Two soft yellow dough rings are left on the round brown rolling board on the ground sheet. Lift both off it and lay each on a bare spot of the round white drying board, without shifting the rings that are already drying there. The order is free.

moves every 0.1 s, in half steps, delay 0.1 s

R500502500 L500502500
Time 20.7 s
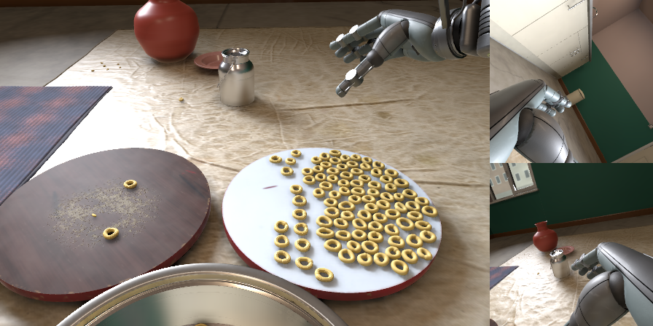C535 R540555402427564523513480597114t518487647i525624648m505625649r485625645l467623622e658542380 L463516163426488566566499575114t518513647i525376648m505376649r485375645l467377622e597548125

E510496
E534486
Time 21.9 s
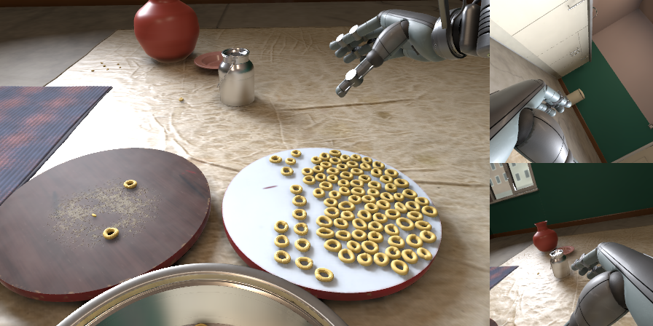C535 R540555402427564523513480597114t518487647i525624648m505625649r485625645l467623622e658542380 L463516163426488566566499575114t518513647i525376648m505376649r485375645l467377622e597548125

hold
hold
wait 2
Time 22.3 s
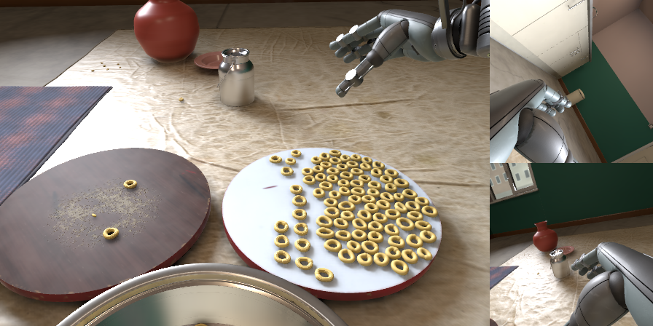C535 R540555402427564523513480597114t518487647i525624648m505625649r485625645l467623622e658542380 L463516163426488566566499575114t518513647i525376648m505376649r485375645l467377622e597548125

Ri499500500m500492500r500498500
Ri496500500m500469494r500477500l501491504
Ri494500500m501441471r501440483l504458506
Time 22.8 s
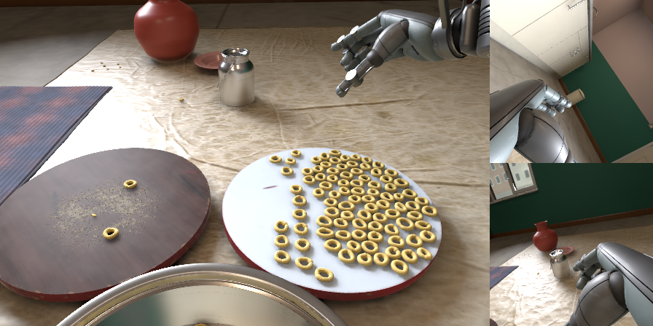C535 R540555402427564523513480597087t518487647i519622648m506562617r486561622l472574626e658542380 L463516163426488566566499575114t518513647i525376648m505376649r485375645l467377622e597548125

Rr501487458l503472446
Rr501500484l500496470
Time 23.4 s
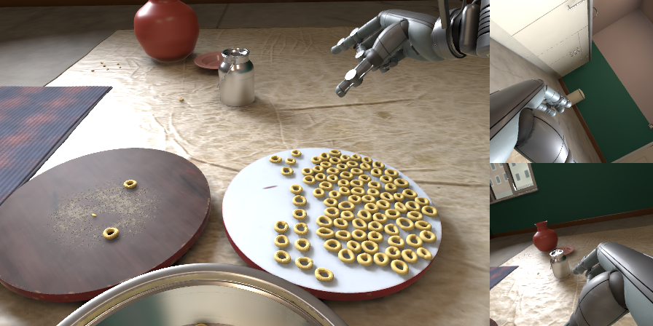C535 R539555402427564522512480597078t518489647i518617650m508552588r488548579l475547571e658543380 L463516163426488566566499575114t518513647i525376648m505376649r485375645l467377622e597548125

R425520466495480498500t500510500i500491499
R403526455494476497500t500509500i500491499
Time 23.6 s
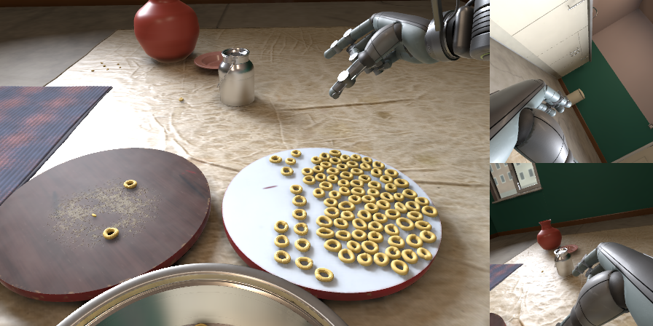C535 R534557399426565518507481598068t518496649i518610650m508552588r488548579l475546571e654546378 L463517163426488566566499575114t518513647i525376648m505376649r485375645l467377622e597548125

R389530446494472497500i500491500
R385532444494470497500t500504499i500491496
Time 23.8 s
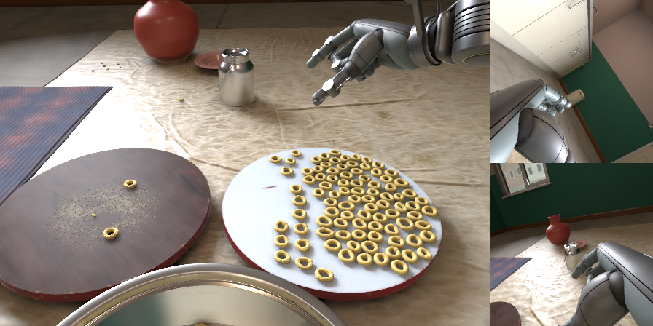C535 R527558396426566513501483598061t518500648i518606649m508552588r488548579l475546571e650549377 L463517163426489566566499575114t518513647i525376648m505376649r485375645l467377622e597548125

R384536442491470496500t500507500i500490490
R385538444491470496500t500509500i501490485
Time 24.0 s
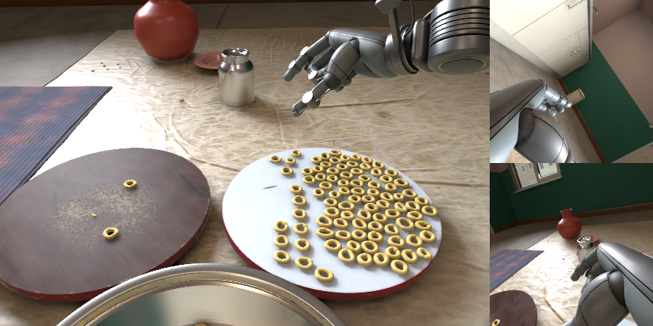C535 R514562389426567503490485598052t518504648i518596644m508552588r488548579l475546571e638556372 L463517163426488566566499575114t518513647i525376648m505376649r485375645l467377622e597548125

R385540444493470495500t500509496i501491485
R386544446493470495500t500510490i502491491
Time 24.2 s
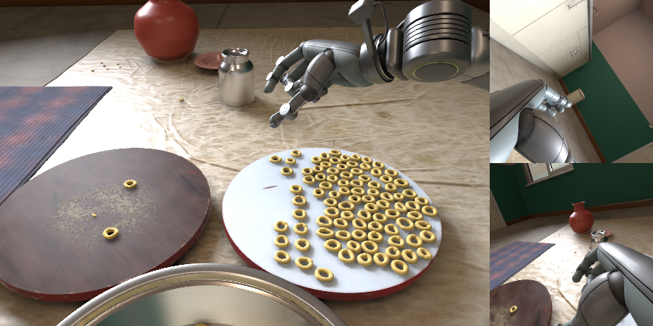C535 R507564385427568497484487598045t518509648i519591636m508552588r488548579l475546571e634558371 L463517163426489566566499575114t518513647i525376648m505376649r485375645l467377622e597548125

R386546446493470495500t500511483i500497496
R387550447493470495500t501510484i501497499
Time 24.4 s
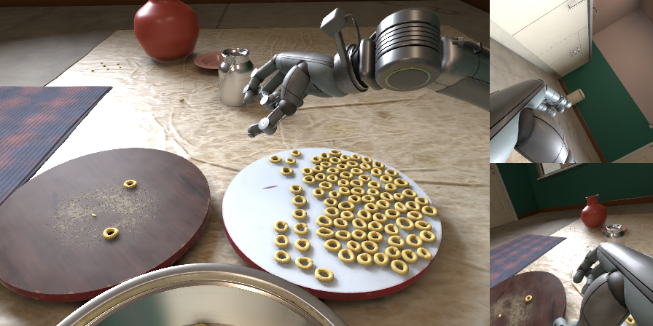C535 R497568380428569489475489596035t519516641i520585630m508552588r488548579l475546571e626561368 L463517163426489566566499575114t518513647i525376648m505376649r485375645l467377622e597548125

R387554447494470497500t501509490i500497500
R390558448494470497500t499502501i500498500
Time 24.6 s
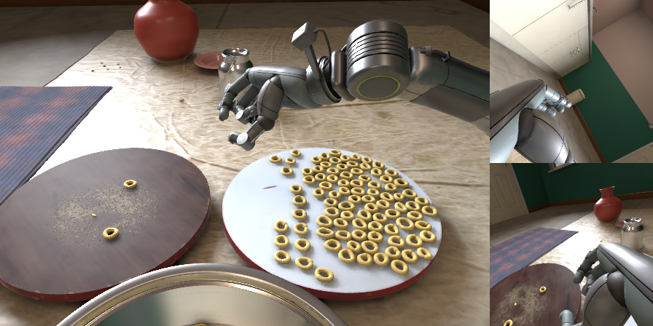C535 R488572375431570482467492594027t519523630i520585629m508552588r488548579l475546571e618563366 L463517163426489566566499575114t518513647i525376648m505376649r485375645l467377622e597548125

R393562449494470497500t500506501i501492498m500500498r500501498l500501498
R395566450493472495500t500499499i500499500m500500501r500501500l500501500
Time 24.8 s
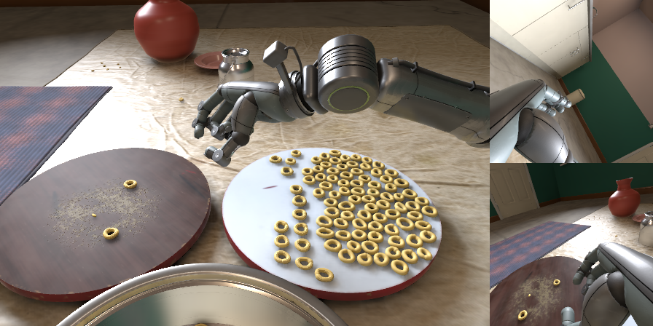C535 R478577370433570475459494591024t519525630i520583629m508552588r488548579l475546571e610564364 L463517163426489566566499575114t518513647i525376648m505376649r485375645l467377622e597548125

R399568452493474495500t501500497m500500501r500500501l500500501
R407568455493476495500t501501498l500499501
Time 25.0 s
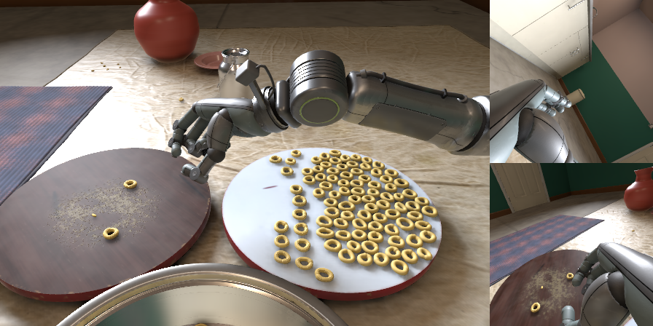C535 R469583366437570468451496587022t519527629i520580629m508552588r488548578l475547570e603565361 L463517163426489566566499575114t518513647i525376648m505376649r485375645l467377622e597548125

R424558464495480496500t501504498i501496499m500500499r500500499l500500499
R445546473496486497500t501510497i502489496m500500496r500500496l501500497
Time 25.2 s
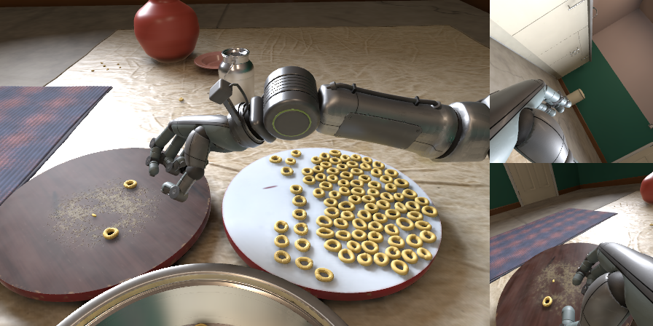C535 R461588361440571462445499583021t520528628i520582629m508552588r488548579l474546571e595565359 L463517163426489566566499575114t518513647i525376648m505376649r485375645l467377622e597548125

R466528484497492499500t500501501i500501501m499500500r501500500l501500500
Rm500500502r500500501
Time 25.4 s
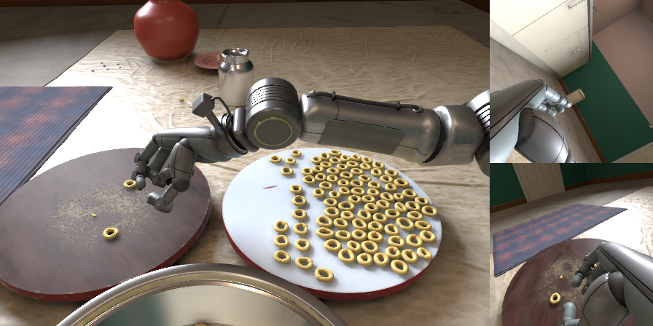C535 R457592359443571459441500581012t520533626i522574627m508552586r488548577l475547569e589565358 L463517163426489566566499575114t518513647i525376648m505376649r485375645l467377622e597548125

R497506499500498500500m500500502
Rt500499500m500500501
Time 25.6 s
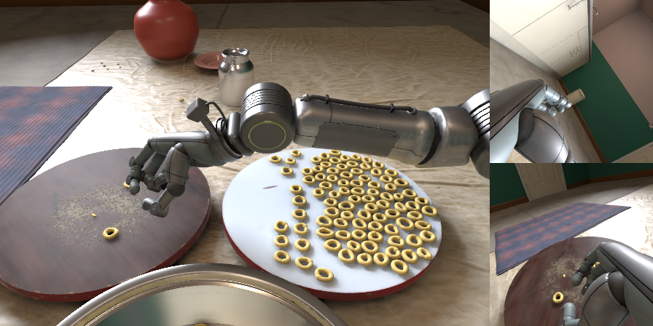C535 R455593358443570458441500580018t520530628i521581630m507552588r488548578l475546571e588564357 L463517163426489566566499575114t518513647i525376648m505376649r485375645l467377622e597548125

hold
hold
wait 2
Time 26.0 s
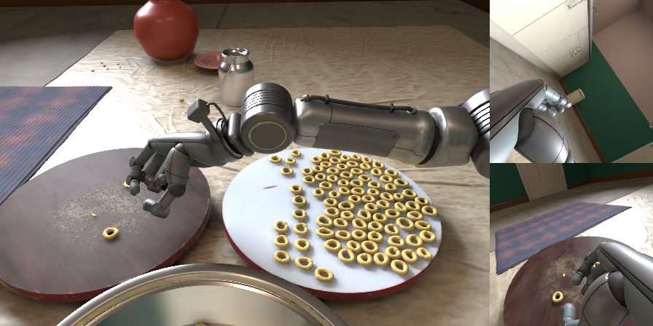C535 R456593358443571458440500580019t520530628i520582630m507552589r488548578l475546571e588564358 L463517163426489566566499575114t518513647i525376648m505376649r485375645l467377622e597548125

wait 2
R488506495504500495500
R476510490508500489500
R461518482513500482500
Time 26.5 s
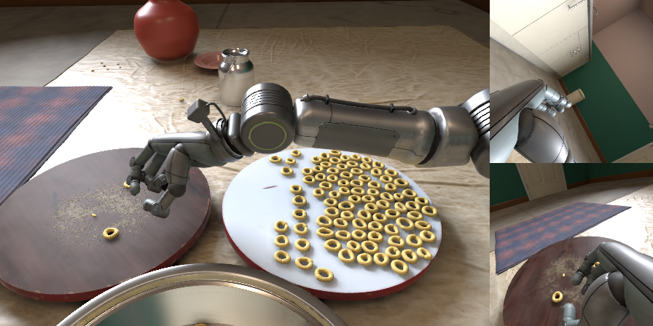C535 R456594359444571458440500580019t520530628i520582630m507552589r488548578l475546571e587564357 L463517163426489566566499575114t518513647i525376648m505376649r485375645l467377622e597548125

R452526478517500477500
R454532477517500477500
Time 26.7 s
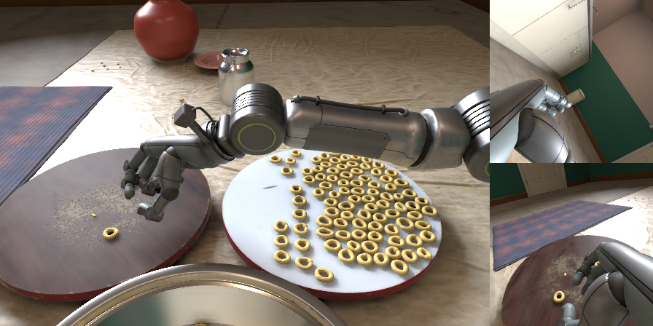C535 R452596357448576461440500580019t520530628i520582630m507552589r488548578l475546571e579564354 L463517163426489566566499575114t518513647i525376648m505376649r485375645l467377622e597548125

R460532481518500479500
R472528486514502483500
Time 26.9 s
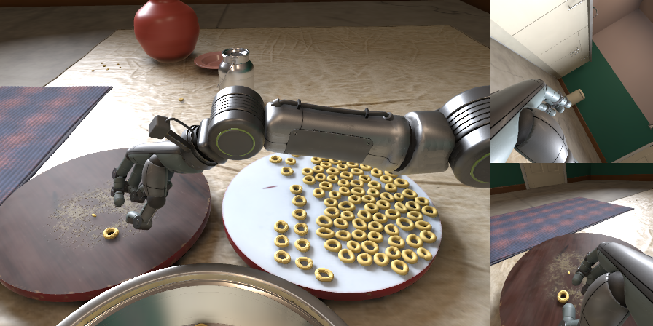C535 R448599355454582465440500580019t520530628i520582630m507552589r488548578l475546571e573563351 L463517163426489566566499575114t518513647i525376648m505376649r485375645l467377622e597548125

R481522490509502488500
R490514494505500493500
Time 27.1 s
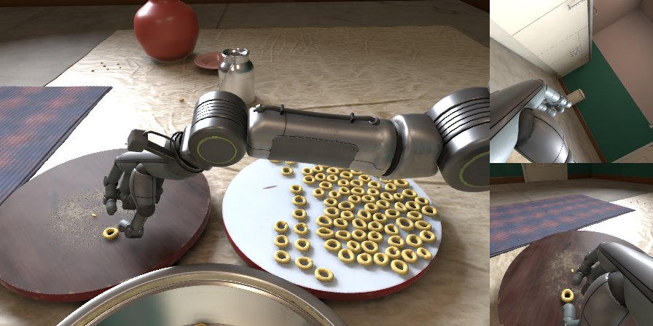C535 R446601354458585469440500580019t520530628i520582630m507552589r488548578l475546571e570562348 L463517163426489566566499575114t518513647i525376648m505376649r485375645l467377622e597548125

R496506497503500496500
R498502501
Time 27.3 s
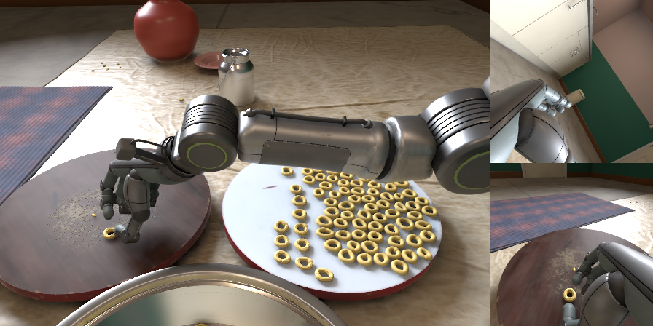C535 R445602354460586470440500580019t520530628i520582630m507552589r488548578l475546571e569562348 L463517163426488566566499575114t518513647i525376648m505376649r485375645l467377622e597548125

hold
hold
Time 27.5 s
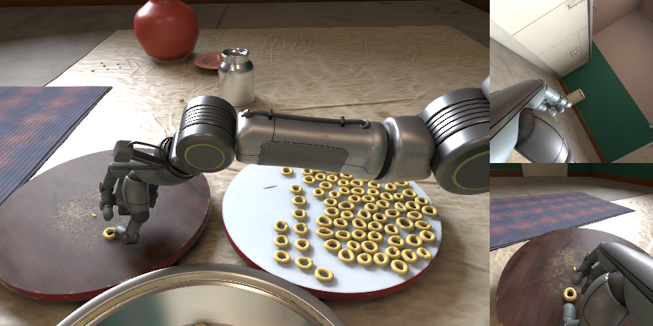C535 R445602354460587470441500580019t520530628i520582630m507552589r488548578l475546571e568562348 L463517163426488566566499575114t518513647i525376648m505376649r485375645l467377622e597548125

hold
R498502501
R496506500
R494510501
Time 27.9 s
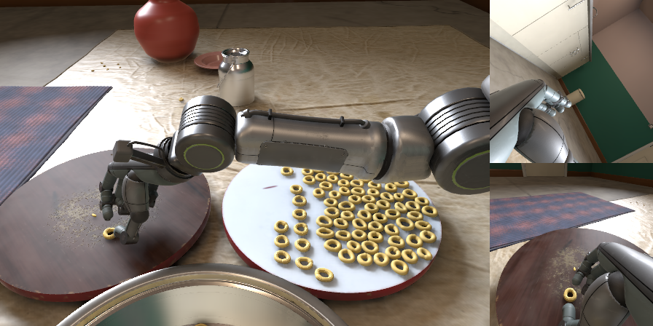C535 R445602354460587470441500580019t520530628i520582630m507552589r488548578l475546571e568562348 L463517163426489566566499575114t518513647i525376648m505376649r485375645l467377622e598548125

R494510501
R494510501
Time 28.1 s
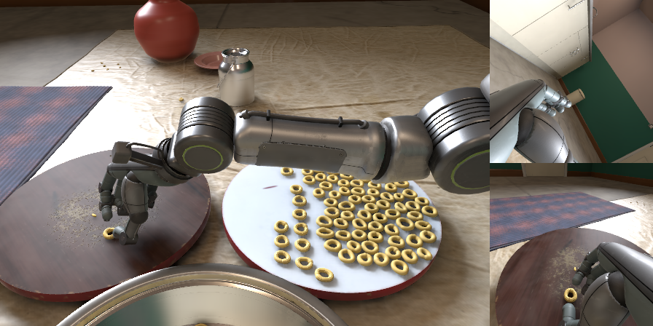C535 R444603354460587470441500580019t520530628i520582630m507552589r488548578l475546571e568561348 L463517163426489566566499575114t518513647i525376648m505376649r485375645l467377622e597548125

R494510501
R495512503
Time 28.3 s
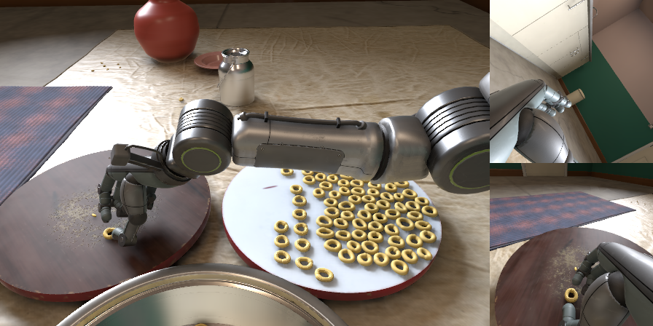C535 R444604354460587470441500580019t520530628i520582630m507552589r488548578l475546571e567561348 L463517163426489566566499575114t518513647i525376648m505376649r485375645l467377622e597548125

R495512503
R496514505
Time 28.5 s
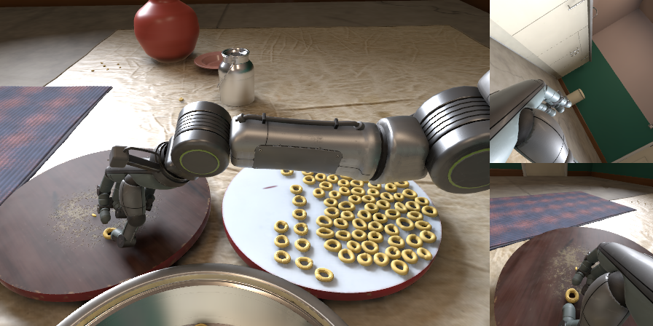C535 R443605354460587470441500580019t520530628i520582630m507552589r488548578l475546571e567561348 L463517163426489566566499575114t518513647i525376648m505376649r485375645l467377622e597548125

R496512505
R496512505
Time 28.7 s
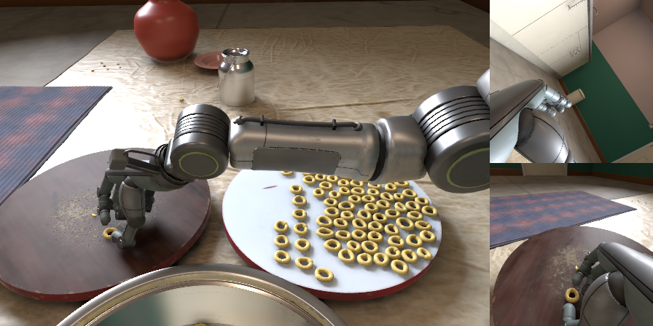C535 R443606355460587470441500580019t520530628i520582630m507552589r488548578l475546571e566561348 L463517163426488566566499575114t518513647i525376648m505376649r485375645l467377622e597548125

R496512505
R496512505
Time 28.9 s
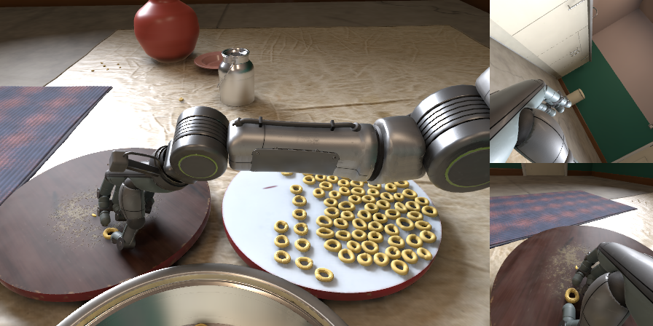C535 R442607355460587470441500580019t520530628i520582630m507552589r488548578l475546571e566561348 L463517163426488566566499575114t518513647i525376648m505376649r485375645l467377622e597548125

R496512505
R496512505
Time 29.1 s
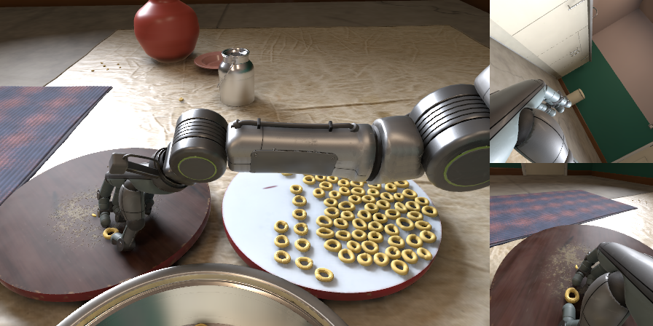C535 R442608355460587470441500580019t520530628i520582630m507552589r488548578l475546571e566560348 L463517163426488566566499575114t518513647i525376648m505376649r485375645l467377622e597548125

R497514504
R502500499
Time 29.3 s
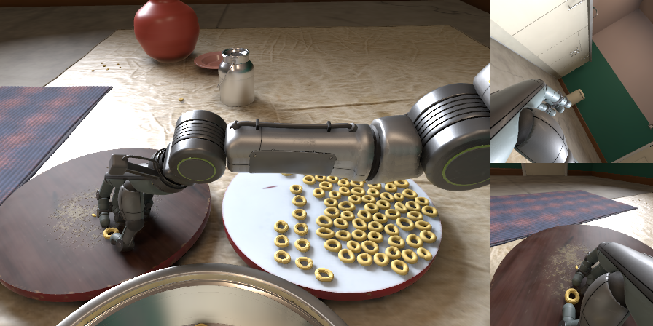C535 R441608356460587470440500580018t520530628i521581629m507552589r488548578l475546571e565560348 L463517163426488566566499575114t518513647i525376648m505376649r485375645l467377622e597548125

Ri499502501
hold
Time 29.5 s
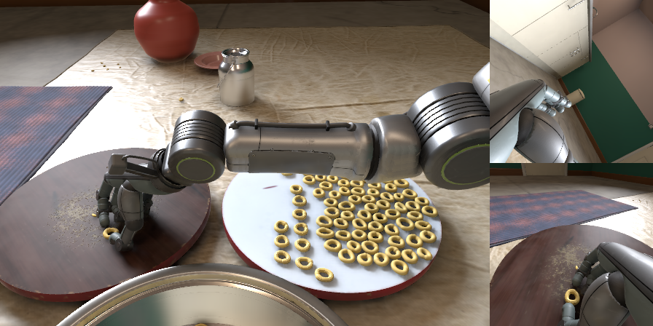C535 R441608356460587470440500580018t521530627i521580629m507552589r488548578l475546571e565560348 L463517163426488566566499575114t518513647i525376648m505376649r485375645l467377622e598548125

R502502499i499502500
R502502499
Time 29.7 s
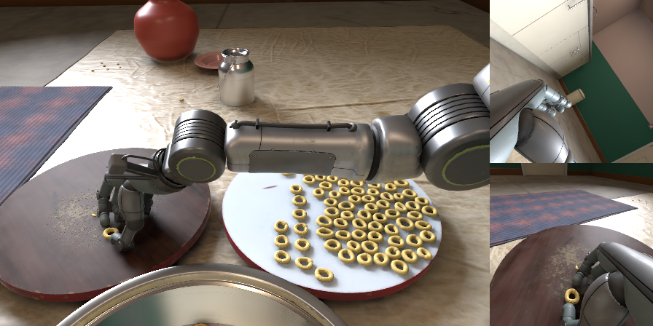C535 R442608356460587470441500580019t520530628i520582630m507552589r488548578l475546571e565560348 L463517163426488566566499575114t518513647i525376648m505376649r485375645l467377622e598548125

hold
Rt500503500i500496500
Rt500505500i501492500
Ri501493500
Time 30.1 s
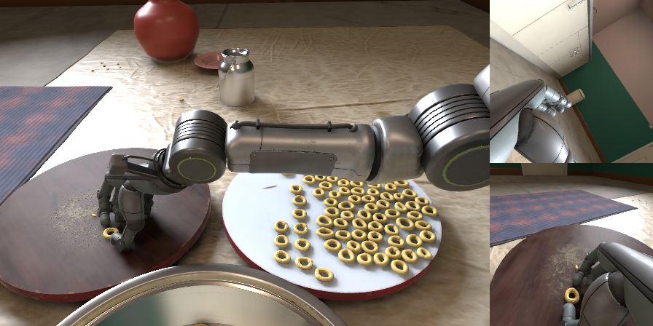C535 R442608356460587470441500580017t520532628i520580629m507552589r488548578l475546571e565560348 L463517163426488566566499575114t518513647i525376648m505376649r485375645l467377622e597548125

R500502500i500495500
Ri500496500
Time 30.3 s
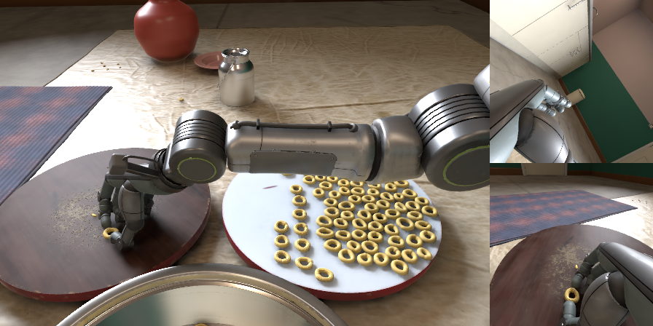C535 R442608355460587470441500580011t520534628i521576630m507552588r488548578l475546571e565560348 L463517163426488566566499575114t518513647i525376648m505376649r485375645l467377622e597548125

Rt500501500
Rt500503500
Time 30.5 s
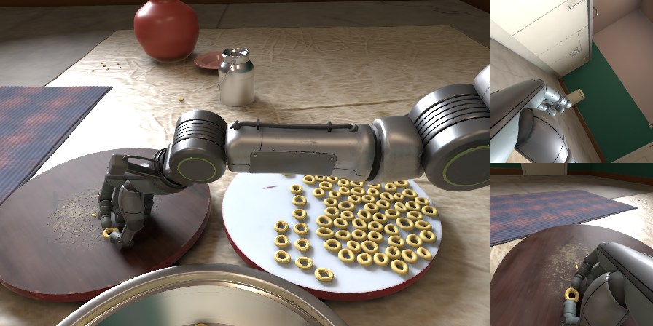C535 R442608355460587470441500580010t520535628i521574630m507552588r488548578l475546571e565560348 L463517163426488566566499575114t518513647i525376648m505376649r485375645l467377622e597548125

Rt500504500
R499502498t500500499
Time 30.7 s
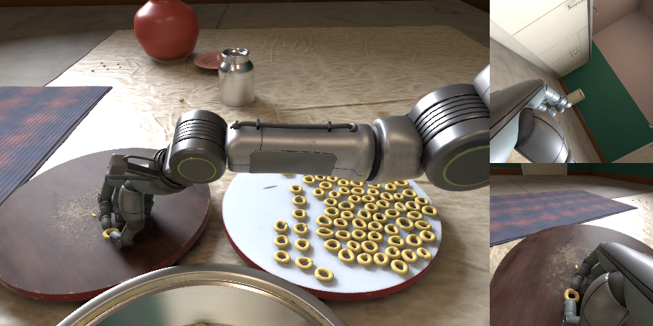C535 R442608356460587470441500580008t521537628i521573630m507552588r488548578l475546571e565560348 L463517163426488566566499575114t518513647i525376648m505376649r485375645l467377622e597548125

Rt500500499i500497499m500500497r500500498l500500498
Rm500500496r500500497l500500497
R500502500m500500496r500500496
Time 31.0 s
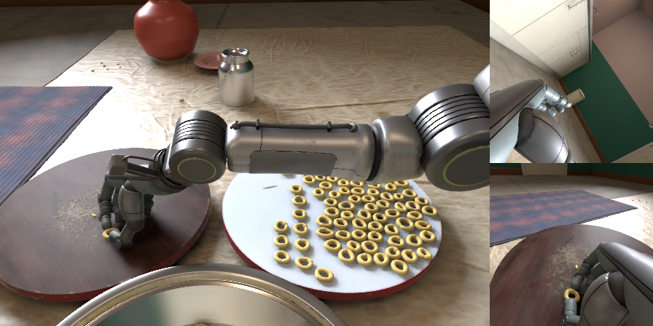C535 R442608355460587470441500580007t521537627i521572630m507552587r488548578l475547570e565560348 L463517163426488566566499575114t518513647i525376648m505376649r485375645l467377622e597548125

R500502500t500501500i500498499m500500497l500501497
Ri500498500m500500497r500501497
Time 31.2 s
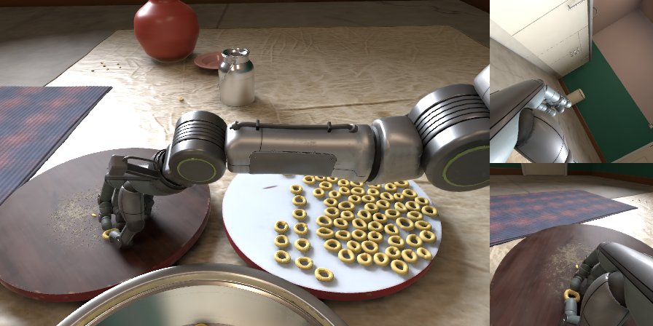C535 R442608355460587470441500580005t521538627i522570629m507552583r488548574l474547567e565560348 L463517163426488566566499575114t518513647i525376648m505376649r485375645l467377622e597548125

R500502500t500501500
R500504500t500502500
Ri500499500
Rt500500501i500500501m500500501r500500501
R500502500m500500503r500500502l501499502
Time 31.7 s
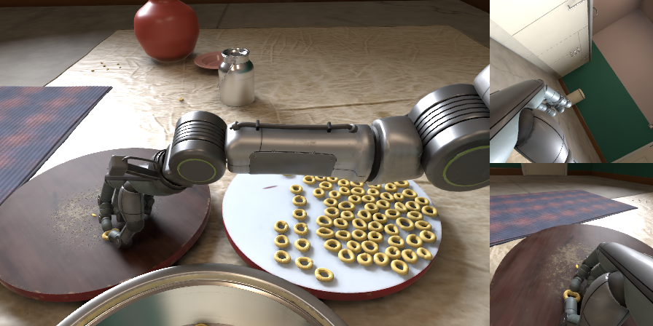C535 R442608355460587470441500580003t521539627i522568629m507552582r488549573l474548566e565560348 L463517163426488566566499575114t518513647i525376648m505376649r485375645l467377622e597548125

Rm500500504r500500503l501499503
Rr500500503
hold
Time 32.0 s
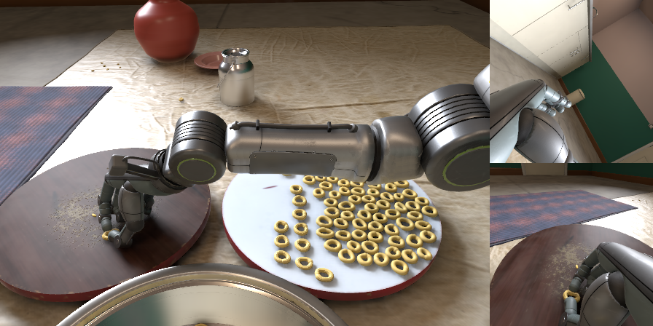C535 R442608355460587470441500580003t521539627i522568629m508552584r488548575l475547568e565560348 L463517163426488566566499575114t518513647i525376648m505376649r485375645l467377622e597548125

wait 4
Rt500500501m500500502r500500501l500500501
hold
hold
R500500500i500499500
R500494500
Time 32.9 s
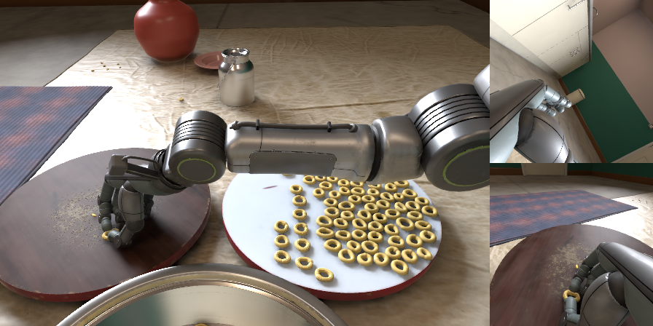C535 R442608355460587470441500580002t521539628i522568630m508551587r489548577l475547570e565560348 L463517163426488566566499575114t518513647i525376648m505376649r485375645l467377622e597548125

R500486500
R500476500t500501500
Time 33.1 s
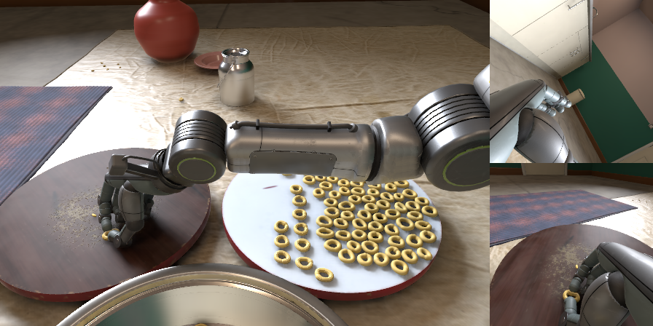C535 R442608355460587470441500580002t521539628i522568630m508551587r489548577l475547570e565560348 L463517163426488566566499575114t518513647i525376648m505376649r485375645l467377622e597548125

R503468501
R505464502
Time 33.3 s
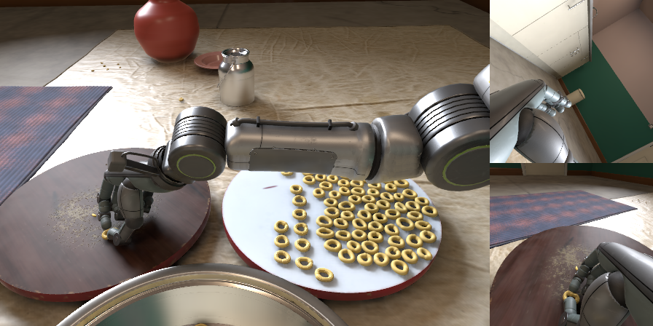C535 R442606355460587470441500580002t521539628i522568630m508552587r489548577l475547570e565560348 L463517163426488566566499575114t518513647i525376648m505376649r485375645l467377622e597548125

R505472502
hold
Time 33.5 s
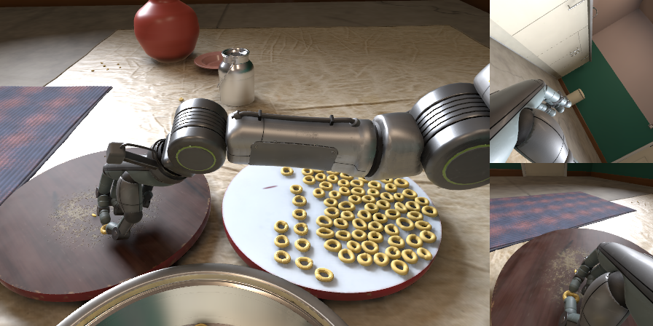C535 R442603355460587470441500580002t521540628i522568630m508552587r489548577l475547570e566560349 L463517163426488566566499575114t518513647i525376648m505376649r485375645l467377622e597548125

R501496502
hold
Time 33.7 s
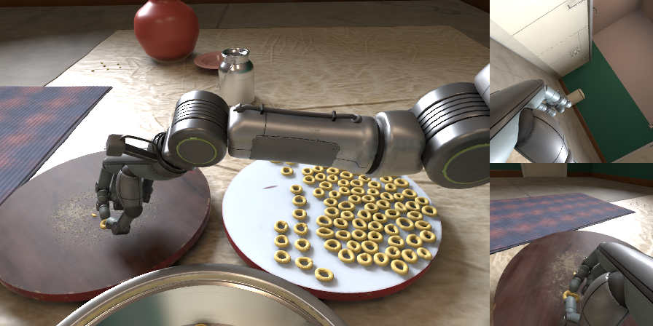C535 R442601356460587470441500580002t521540628i522568630m508552587r489548577l475547570e566560349 L463517163426488566566499575114t518513647i525376648m505376649r485375645l467377622e597548125

hold
hold
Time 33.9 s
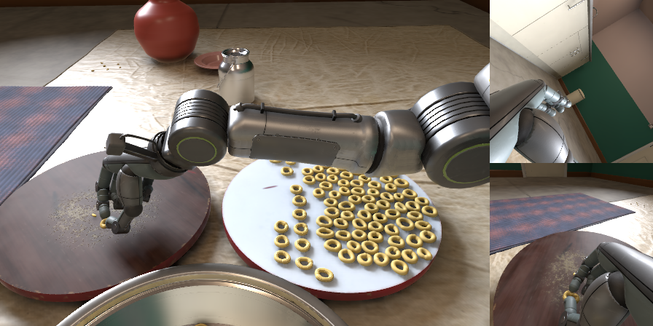C535 R443601356460587470441500580002t521540628i522568630m508552587r489548577l475547570e566560349 L463517163426488566566499575114t518513647i525376648m505376649r485375645l467377622e597548125

R515492508497502506500
R534484516491506514500
